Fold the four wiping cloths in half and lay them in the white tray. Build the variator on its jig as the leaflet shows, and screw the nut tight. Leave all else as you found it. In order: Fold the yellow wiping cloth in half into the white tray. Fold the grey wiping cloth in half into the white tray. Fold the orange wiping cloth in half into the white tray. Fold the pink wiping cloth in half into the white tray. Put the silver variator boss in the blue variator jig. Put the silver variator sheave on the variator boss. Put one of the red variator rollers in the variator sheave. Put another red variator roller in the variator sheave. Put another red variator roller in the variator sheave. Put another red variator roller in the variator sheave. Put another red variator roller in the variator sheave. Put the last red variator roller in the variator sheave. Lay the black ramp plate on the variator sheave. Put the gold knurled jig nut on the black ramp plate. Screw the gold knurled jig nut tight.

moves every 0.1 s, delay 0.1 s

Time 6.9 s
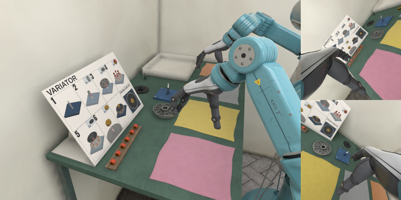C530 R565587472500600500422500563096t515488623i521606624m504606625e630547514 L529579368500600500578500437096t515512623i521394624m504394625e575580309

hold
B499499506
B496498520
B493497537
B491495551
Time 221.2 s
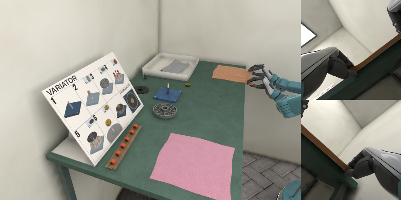C530 R671638591415519548484402509000t515537625i521550626m504547626e766640518 L651638545418520554516598489000t514463625i519450625m504453625e660627458

L499500500
R500499500 L499499500
R500495500499500498500 L498495500499500498500
R499490500498501497500 L498489500498501497500
R498483499498501496500 L496483499498501496500
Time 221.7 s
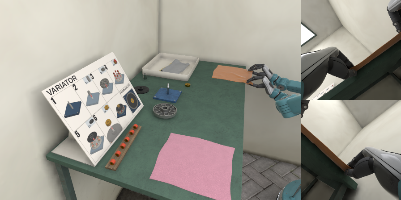C530 R671637591415521548482402510000t515538625i522550625m503547626e767640518 L650637545419522554518598488000t514463625i518449625m504453625e659627458

R496478499498501494500 L495478499498501494500
R495474499497501493500 L493473500497501493500
R495471498496501492500 L492470500496501492500
R493469498496502492500 L489469499496502492500
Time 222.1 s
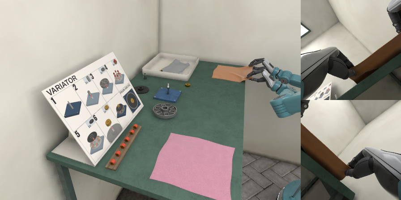C530 R669627590418530549474405515000t515538625i522550625m503547626e770639520 L648627545422531554527595484000t514463625i518449625m504453625e651626456

R492469498496502492500 L488470499497502492500
R491470498496502491500 L487470499497502492500
R491471498496502491500 L487470500496502492500e482487500
R490471498496503492500 L485471500496503492500e482486500
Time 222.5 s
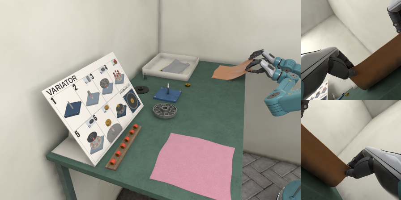C530 R666615589424543549462410522000t515538625i522550625m503547626e773635527 L643615545428544554538590477000t514463625i518449625m504453625e643622455

R489471498496503492500 L485471500496503492500e484487500
R489471498496502491500 L485471500496503492500e486487501
R490471499495502491500 L485471500496503492500
R490470499495503492500 L485471501495502492500
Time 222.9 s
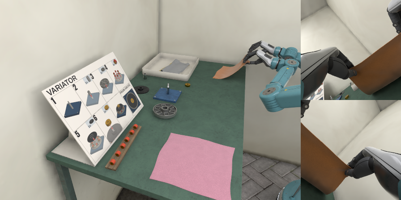C530 R661603589432555549453417529000t514538625i522550625m503547626e769626536 L637603545437556554547583470000t514463625i518449625m504453625e636616456

R490470499496503492500 L485471502495502492500
R490471500496502491500 L486471502496503491500
R490471501495502491500e480469517 L486471502496503491500e492480506
R490470501495503492500e478468515 L486470502495502492500
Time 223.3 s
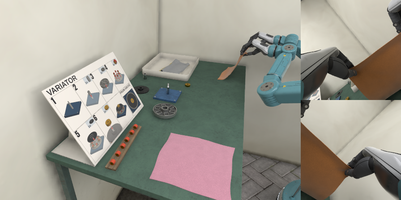C530 R657591588442567547444426536000t514538625i522550625m503547626e762616544 L631591546447567552556574462000t514463625i518449625m504453625e632610458

R490470501495503492500 L486470502495502493500
R490471501495502492500 L486471503495503492500
R490470501495502492500 L486471503495503492500m501505497
R490471501495503492500 L486471504495502492500
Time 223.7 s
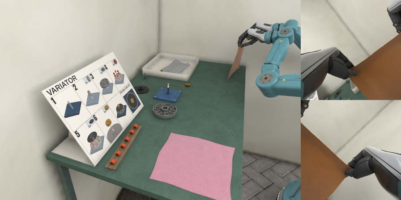C530 R653579589452576543437436544000t514538625i522550625m503547626e752602549 L626579547457576548562564454000t514463625i518449625m504453625e630601461

R490472501495503492500 L486472504495502492500
R491474502495502493500 L487475503495502493500
R492477502496502494500 L490478503496502494500
R494483501497501496500 L492483502497501496500
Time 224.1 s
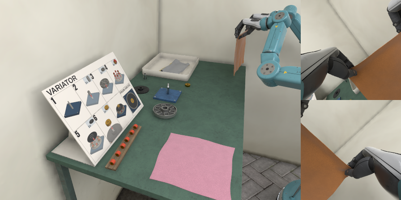C530 R650568589463584539433447551000t514538625i522549625m503547626e741588550 L621568549467584543567553448000t514463625i518450625m504453625e630590465

R497489501498501497500 L494489502498501497500
R499495501 L497495501
L499498500
hold
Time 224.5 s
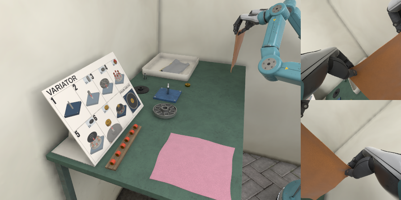C530 R649564589466587537431451553000t514538625i522549625m503547626e736581549 L619564550471587541568549445000t514463625i518450625m504453625e631584466

hold
hold
hold
hold
